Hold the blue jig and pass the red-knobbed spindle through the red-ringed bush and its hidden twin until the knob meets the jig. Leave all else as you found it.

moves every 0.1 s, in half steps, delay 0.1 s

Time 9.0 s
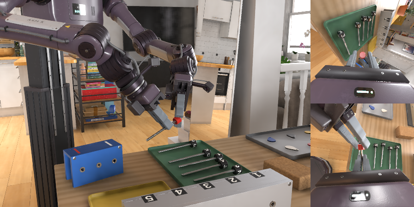C513 R507558437560578516549479416005e392487435 L514556440487558420506419441033e490504564

hold
L499496504500500500467
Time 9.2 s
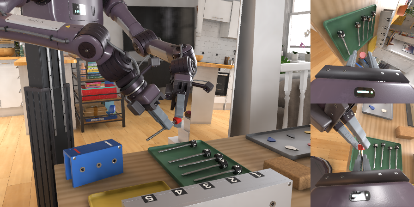C513 R507558437560578516550479416005e392487435 L514555440487558420506419441033e490504564

hold
hold
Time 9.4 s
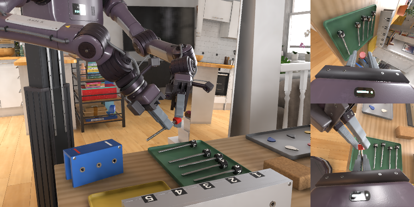C513 R507558437560578516549479416005e392487435 L514555440487558420506420441033e490504564

hold
hold
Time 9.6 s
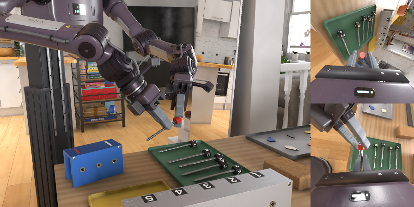C513 R507558437560578516550479416005e392487435 L514555440487558420506419441020e490504564

hold
hold
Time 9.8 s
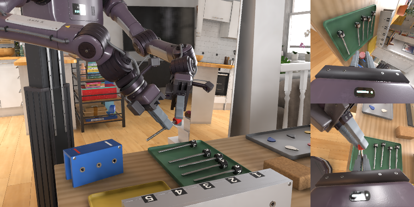C513 R507558437560578516550479416005e392487435 L514555440487558420506419441018e490504564

hold
R498498501500500500521 L497498503
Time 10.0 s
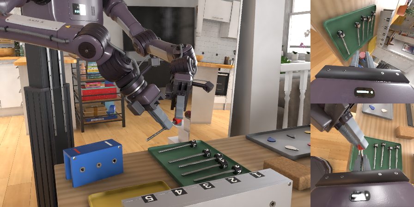C513 R507558437560578516550479416005e392487435 L514555440487558420506419441018e490504564

hold
hold
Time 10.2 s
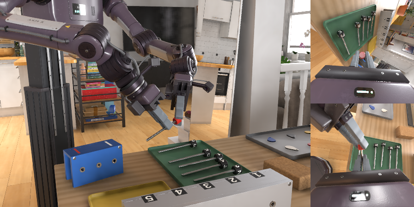C513 R507558437560578516550479416005e392487435 L514555440487558420506419441018e490504564

hold
hold
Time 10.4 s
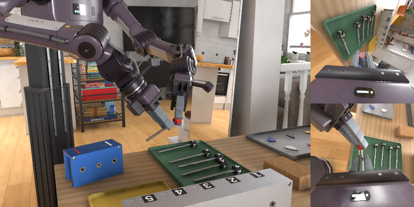C513 R507558437560578516550479416026e392487435 L514555440487558420506420441018e490504564

R499498504
R493490503
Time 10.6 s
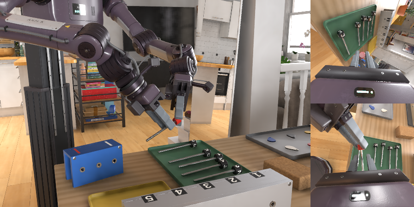C513 R507558437560578516550479416026e392487435 L514555440487558420506420441018e490504564

R484478500
R467464490500500502540
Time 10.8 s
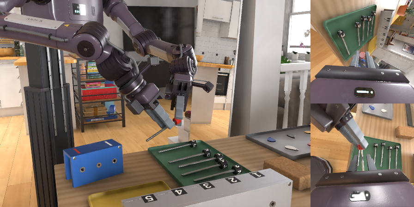C513 R506556437560578516550479416026e390486434 L514555440487558420506420441018e490504564

R449454480499500504540
R434458468500500508540
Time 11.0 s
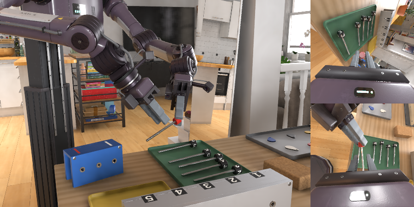C513 R500551434559579516550479416026e386482433 L514555440487558420506420441018e490504564

R424476456503498515540
R424490445504498517540 L508494508497498497500
